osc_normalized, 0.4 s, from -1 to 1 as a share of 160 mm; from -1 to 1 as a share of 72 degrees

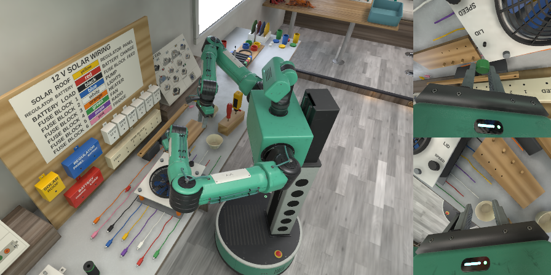R 375 -173 209, 16 7 -99, 38 -92 0, 42. L 531 -56 142, 23 -41 -88, 88 48 0, 27. Base. Camera 398 904 1160, -3 -71 -70, -100 4 1

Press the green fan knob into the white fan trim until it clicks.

[0.000, 0.006, -0.005, 0.000, 0.000, 0.000, 0.23, 0.000, 0.004, 0.000, 0.000, 0.000, 0.000, 0.70, 0.000, 0.000, 0.000]
